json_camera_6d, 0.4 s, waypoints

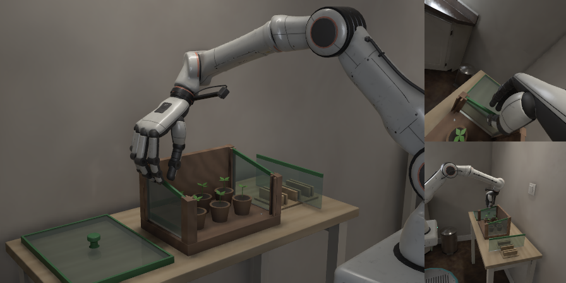R -120 82 1304, 0 98 18, -72 13 -69, 19, tips 21 46 177, 30 87 179, 5 87 178, -18 88 173, -39 90 155. Base. Camera 575, 0 -97 -24
{"arm": {"position": [-0.120, 0.082, 1.304], "rotation": [0.697, 0.127, -0.706, -0.717, 0.127, -0.685], "gripper": 0.019, "thumb": [0.021, 0.046, 0.177], "index": [0.030, 0.087, 0.179], "middle": [0.005, 0.087, 0.178], "ring": [-0.018, 0.088, 0.173], "little": [-0.039, 0.090, 0.155]}, "base": [0.000, 0.000, 0.000]}

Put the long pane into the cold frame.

{"arm": {"position": [-0.094, 0.002, 1.308], "rotation": [0.503, 0.132, -0.854, -0.864, 0.087, -0.495], "gripper": 0.021, "thumb": [0.021, 0.046, 0.177], "index": [0.030, 0.088, 0.179], "middle": [0.005, 0.087, 0.178], "ring": [-0.018, 0.088, 0.173], "little": [-0.039, 0.091, 0.155]}, "base": [0.000, 0.000, 0.000]}
